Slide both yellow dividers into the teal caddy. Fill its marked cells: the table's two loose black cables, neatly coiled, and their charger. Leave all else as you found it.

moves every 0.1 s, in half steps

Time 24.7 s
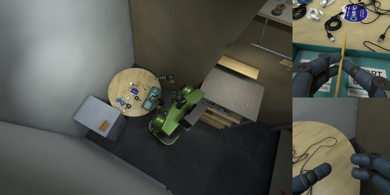C569 R543943504444553564575500566027t500477630i512521630m488521630e608964413 L520970427432569525541507591000t500508645i512492646m488492646e536965319

L499512496
L500512498
L500514498
L500514498
L500514498
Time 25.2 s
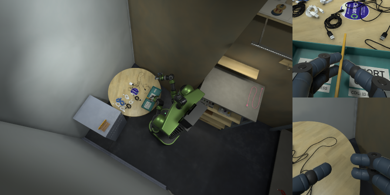C569 R543943504444553564575500566027t500477630i512521630m488521630e608964413 L520974427432569525541507591000t500508645i512492646m488492646e536965317

L500514500500500502500
L498514500501500506500
L498512500504500507500
L500512498504500509500
L503514497506500509500
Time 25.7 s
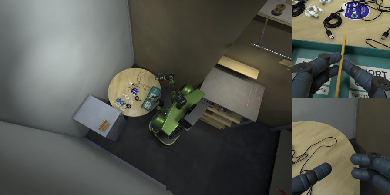C569 R543943504444553564575500566027t500477630i512521630m488521630e608964413 L520977427430566526541507591000t500508645i512492646m488492646e535965316

L503514497507500511500
L503514497507500511500
L503514497
L501514498
L501514498
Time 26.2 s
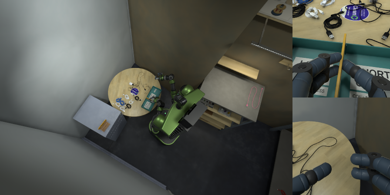C569 R543943504444553564575500566027t500477630i512521630m488521630e608964413 L521980427426561528540507591000t500508645i512492646m488492646e534965313

L501514498
L501514498
L501514498
L501514498
L500514498
